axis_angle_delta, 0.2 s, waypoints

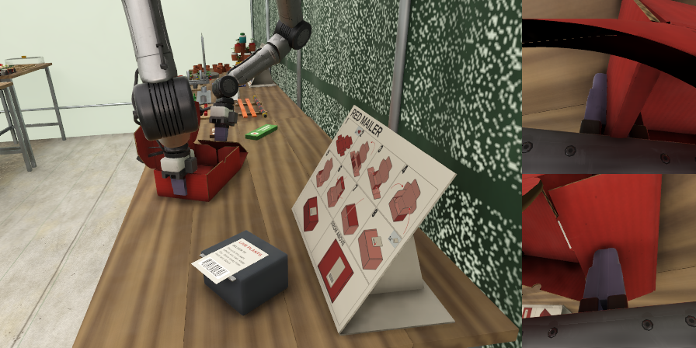R 218 -159 884, -12 36 -92, 30 -87 -38, 0. L 125 107 829, 0 0 -100, 33 -94 0, 9. Base. Camera -653 741 1277, 57 -72 -39, -80 -60 -4

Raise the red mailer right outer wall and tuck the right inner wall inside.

right position: -0.1 0.0 0.0; rotation: 0.01 1.00 0.00 0.5; gripper: 4.0
left position: -0.1 0.0 -0.9; rotation: -0.08 0.02 1.00 0.5; gripper: 0.0
base: 0.0 0.0 0.0
